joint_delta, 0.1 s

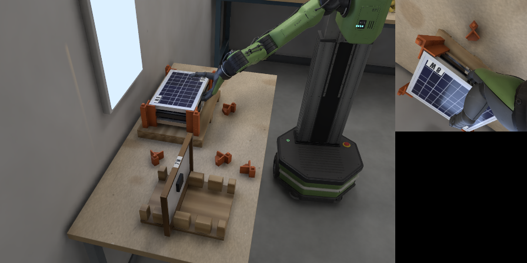R joints 34 50 65 -93 -112, 439 -718 177, -10 -98 -17, 1 17 -99, 82, tips 15 3 124, 20 105 119, 4 95 124, -12 96 120. Torso joints 653. Base. Camera 1695 -551 972, -76 -10 -64, -12 99 0

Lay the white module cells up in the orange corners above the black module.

R514497491490494504t500493500i501502503m500501502r500501502 B500500500
